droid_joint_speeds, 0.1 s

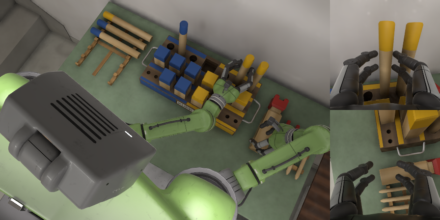R joints 34 -21 81 41 86 -150 45, 427 -317 120, 2 44 -90, 99 -16 -6, 52, tips 18 -34 146, 18 34 146, -18 34 146, -18 -34 146. L joints -48 7 12 71 79 45 -12, 609 -151 181, 99 -16 0, -16 -99 0, 33, tips 19 25 147, 18 -24 147, -18 -24 147, -18 25 147. Torso joints 725. Base. Camera 50 -157 1199, 26 17 -95, 50 -87 -2

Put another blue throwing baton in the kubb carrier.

[0.00, 0.00, 0.00, 0.00, 0.00, 0.00, 0.00, 0.59, 0.000, 0.000, 0.000, 0.000, 0.000, 0.000, 0.000, 0.000, 0.000, 0.000, 0.000, 0.000, 0.00, 0.00, 0.00, 0.00, 0.00, 0.00, 0.00, 0.70, 0.000, -0.009, 0.001, 0.000, 0.010, 0.000, 0.000, 0.000, 0.000, 0.000, -0.012, 0.000, 0.000, 0.000, 0.000, 0.00]
